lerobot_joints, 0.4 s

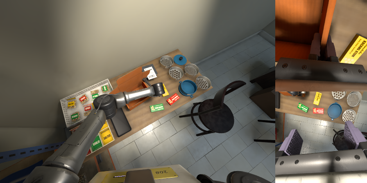R joints 31 128 -28 117 -35 57 -45, 348 -466 570, 42 36 -83, 68 -73 3, 94. L joints 54 -8 -90 64 -144 85 107, 490 -124 75, 30 16 -94, 48 -88 0, 9. Torso joints 472. Base. Head -5 69. Camera 216 -4 796, 36 -3 -93, -8 -100 0
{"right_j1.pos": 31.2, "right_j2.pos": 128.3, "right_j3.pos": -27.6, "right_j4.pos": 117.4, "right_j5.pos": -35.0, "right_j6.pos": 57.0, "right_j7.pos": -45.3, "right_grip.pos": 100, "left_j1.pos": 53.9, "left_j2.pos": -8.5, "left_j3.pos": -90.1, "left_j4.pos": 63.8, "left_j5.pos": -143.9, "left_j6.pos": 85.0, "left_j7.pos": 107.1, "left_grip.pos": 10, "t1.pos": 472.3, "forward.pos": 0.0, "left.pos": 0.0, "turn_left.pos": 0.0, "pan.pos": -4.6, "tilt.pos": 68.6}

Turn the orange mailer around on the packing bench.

{"right_j1.pos": 31.2, "right_j2.pos": 128.3, "right_j3.pos": -27.6, "right_j4.pos": 117.3, "right_j5.pos": -35.0, "right_j6.pos": 57.0, "right_j7.pos": -45.3, "right_grip.pos": 100, "left_j1.pos": 52.9, "left_j2.pos": -9.2, "left_j3.pos": -90.7, "left_j4.pos": 61.2, "left_j5.pos": -144.5, "left_j6.pos": 82.9, "left_j7.pos": 106.6, "left_grip.pos": 30, "t1.pos": 472.3, "forward.pos": -0.2, "left.pos": -0.1, "turn_left.pos": 0.0, "pan.pos": -4.6, "tilt.pos": 68.5}
